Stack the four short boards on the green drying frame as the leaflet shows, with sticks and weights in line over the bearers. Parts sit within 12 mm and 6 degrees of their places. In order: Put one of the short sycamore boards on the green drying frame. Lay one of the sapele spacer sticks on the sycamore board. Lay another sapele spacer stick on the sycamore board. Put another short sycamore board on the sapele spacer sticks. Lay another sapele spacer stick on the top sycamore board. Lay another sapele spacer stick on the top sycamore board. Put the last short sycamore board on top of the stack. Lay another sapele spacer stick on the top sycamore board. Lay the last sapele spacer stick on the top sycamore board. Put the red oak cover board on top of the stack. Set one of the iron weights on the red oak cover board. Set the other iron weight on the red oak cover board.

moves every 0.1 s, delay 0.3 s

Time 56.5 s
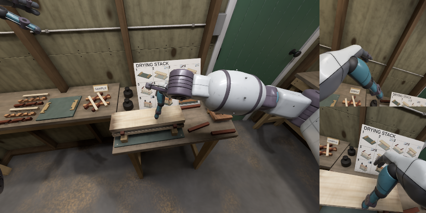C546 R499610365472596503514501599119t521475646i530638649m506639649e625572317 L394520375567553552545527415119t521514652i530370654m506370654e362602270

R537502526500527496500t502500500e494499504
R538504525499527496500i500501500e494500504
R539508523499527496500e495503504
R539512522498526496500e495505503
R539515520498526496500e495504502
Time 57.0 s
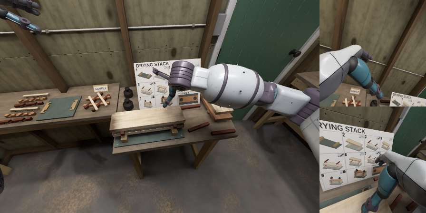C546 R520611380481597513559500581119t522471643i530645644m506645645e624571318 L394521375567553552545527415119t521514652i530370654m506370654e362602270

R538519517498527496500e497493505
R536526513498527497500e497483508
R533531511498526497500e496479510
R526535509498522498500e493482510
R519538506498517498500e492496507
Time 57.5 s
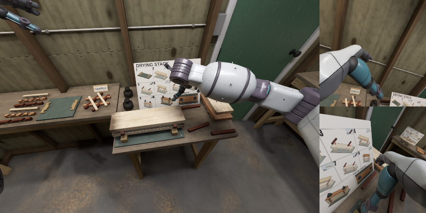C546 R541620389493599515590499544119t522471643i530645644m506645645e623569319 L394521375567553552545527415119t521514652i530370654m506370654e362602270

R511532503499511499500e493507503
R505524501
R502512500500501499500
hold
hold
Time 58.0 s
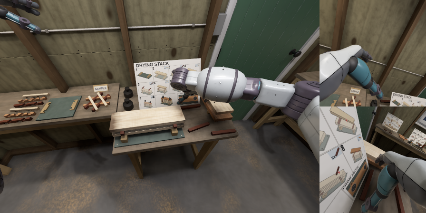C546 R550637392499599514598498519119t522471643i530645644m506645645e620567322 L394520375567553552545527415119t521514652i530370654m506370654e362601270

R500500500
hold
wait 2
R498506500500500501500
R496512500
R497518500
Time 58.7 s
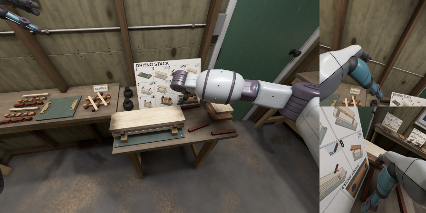C546 R550638392500599514598498519119t522471643i530645644m506645645e620568322 L394520375567553552545527415119t521514652i530370654m506370654e362602270

R499520500
R500517500
R500512500e499502499
R501508500
Rm500502500
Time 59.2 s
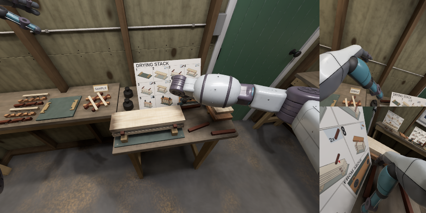C546 R549646392500599514598498519119t522471643i530645644m506644645e618572322 L394520375567552552545527415119t521514652i530370654m506370654e362602270

R501501500500500501500
Rt500502501i500497502m500500501
Rt500506503i500493504m500496503
Rt500509506i500490506m500492505
Rt500511507i500489507m500490507
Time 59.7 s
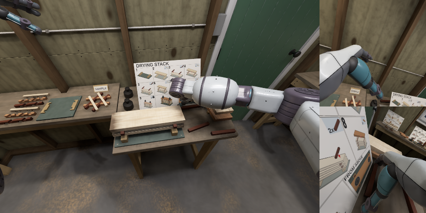C546 R549648392499599514598498518119t522471643i530644645m506644646e618573322 L394521375567552552545527415119t521514652i530370654m506370654e362602270

Ri500495503m500495503
Rt500495496i500500499m500494503
R500503500t500506501i499492502m500499499
Rt500511503i499492502m500499499
Ri500496501
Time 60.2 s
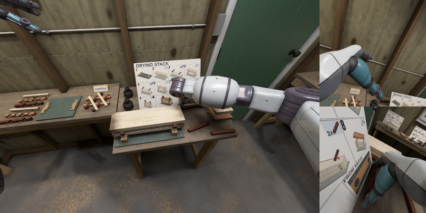C546 R549647392499599514598498518119t522477648i530637651m506635652e618572322 L394521375567552552545527415119t521514652i530370654m506370654e362602270

Ri500496501m500499500
R500503500t501513504i500495501
Rt500513505i500494502m500499501
Rt500514504i499493502
R500501500
R500492500
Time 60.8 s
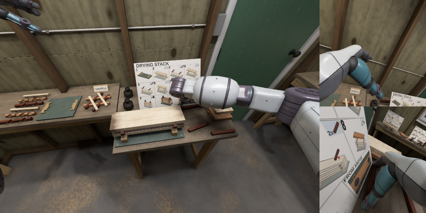C546 R549647392499599514598498518119t521477648i530635651m506634652e618573322 L394521375567552552545527415119t521514652i530370654m506370654e362602270

R500479500
R500465500500498501500e508483501
R500457500500494501500t500506502i500498500m500498500e511478500
R500458500500488500500t500503501e514477496
R500466500499484500500t500491498i501509497m500501500e515479493
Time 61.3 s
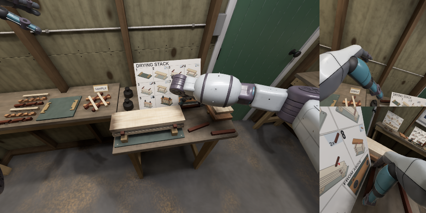C546 R549639392499599514598499520118t521490651i529624655m506633652e620569322 L394520375567552552545527415119t521514652i530370654m506370654e362602270

R500482499499489500500t500492499i501510497m500503500
R500495499500496500500t500496499i501507498m500501500
Rt500499500i500506498m500499501
hold
R500500501t500499500i500503499m500499501
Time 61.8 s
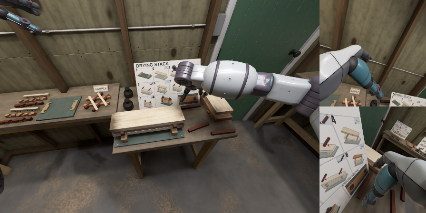C546 R549625392496599514593499537119t521484651i530628654m506634652e625561320 L394521375567552552545527415119t521514652i530370654m506370654e362602270

hold
R500500499
Ri498500500m500487501
R500500500t500501501i495499500m500458492
Ri493499500m501433466
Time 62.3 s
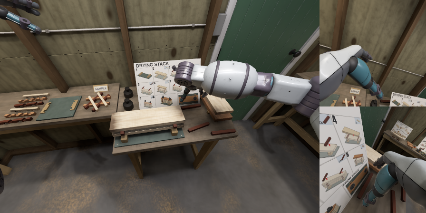C546 R549625392496599514593499537119t521484651i530631653m506632654e625561320 L394521375567552552545527415119t521514652i530370654m506370654e362602270

Rt500502501i494498500m502441448
Ri497499500m500469457
hold
Ri499500500m501498489
Rm501499493
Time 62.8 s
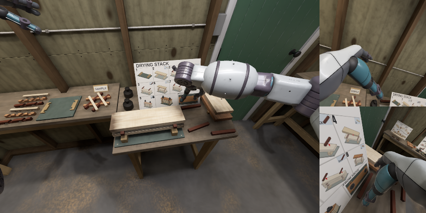C546 R549625392496599514593499537087t521486652i522629653m507556605e625561320 L394521375567553552545527415119t521514652i530370654m506370654e362602270

R500501500500498500500t500502501i499498501m501499495
R502502498498494499500t500505502i500495502m500500498
R504503496497488498500t500509501i500492501
R505503496496482497500t500510501i500490501
R504503496495477496500t500510500i500491500
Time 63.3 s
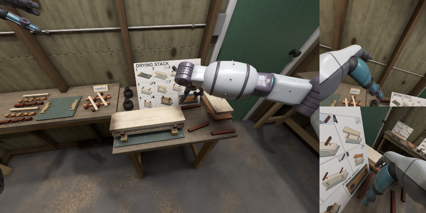C546 R549626391496599513591498541082t521488653i521627654m509554593e626561319 L394521375567552552545527415119t521514652i530370654m506370654e362602270

R503504496494475495500t500510500i500493499e514489490
R503505497495475494500t500511500i500493499e514488490
R502505497496474494500t500511500i500491500
R502506497496474494500t500510500i500490500
R502506496497474494500t500501500i500498500m500500499
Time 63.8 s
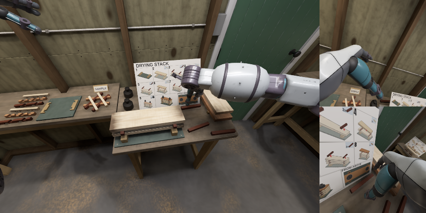C546 R551628389502600503568496573058t522505653i522611655m508554593e633556315 L394521375567552552545527415119t521514652i530370654m506370654e362602270

R502506497498474494500i500501500m501500500e512492489
R501507497498474493500t499500500i500498500m501500500
R500507498499475493500t499500500i500499500m500500501
R499508499500475493500t500504500i500495500m499500499
R500508500500476494500t501501500i500499500m499500500
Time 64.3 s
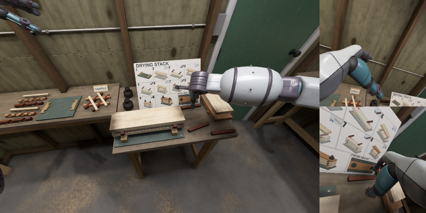C546 R552631388515599501525495597049t521511654i522605655m509555593e639553309 L394521375567552552545527415119t521514652i530370654m506370654e362602270

R500508499501479495500
R500509499501484496500t500504500i500496500m500500499e507496493
R500510499501491498500t500501500i500499500m501500500e503498497
R499508500500497500500t500502500i500498500e501502499
Rt500500499i500502500m500500501
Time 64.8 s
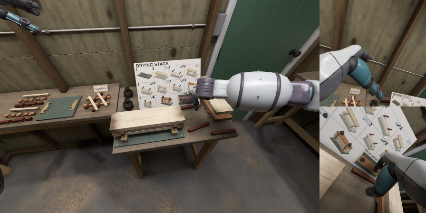C546 R552635387524597510485494599044t522514654i522601655m508555593e643552305 L394521375567552552545527415119t521514652i530370654m506370654e362602270

hold
Rt500499500i500501500
hold
hold
hold
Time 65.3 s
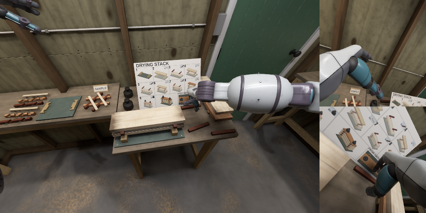C546 R552637387524597510482494598043t521515653i522601655m508555593e644552304 L394520375567553552545527415119t521514652i530370654m506370654e362602270

R500506500
R499512500
R499514500
R500512501
R501509501
R501507500
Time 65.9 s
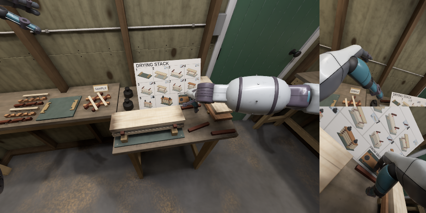C546 R552641387524597510482494598043t521514653i522601655m508555593e643554305 L394520375567553552545527415119t521514652i530370654m506370654e362602270

R500504499
R500503499t500502500i500499500
R500501498t500505500i500495500
R500501497t500509500i500492500
Rt500511500i501490500
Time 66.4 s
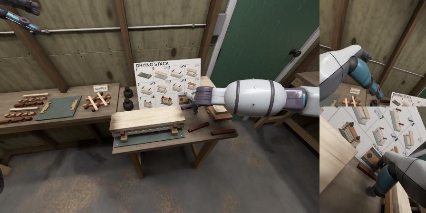C546 R552644387524597510482494598043t521515653i522601655m508555593e642556305 L394520375567553552545527415119t521514652i530370654m506370654e362602270

R501500498t500511500i501490500
R501500498t500501499i500496499m500500499
R501500497t500505499i500493499m500500497
Rt501508498i501490498m500499496
R500500498m500500496
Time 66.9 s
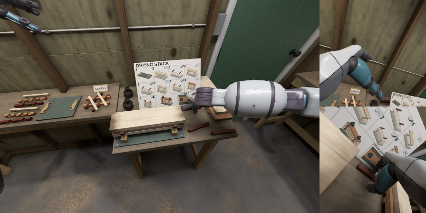C546 R552644386524597510482494598024t521527653i522589655m508555593e643556304 L394520375567552552545527415119t521514652i530370654m506370654e362602270

R500500498t500497501i500502501m500500503
Rt499495501i499505501
R500500499t500499501i500501501m500500502
Rt500500501i500502500m500500501
R500499502
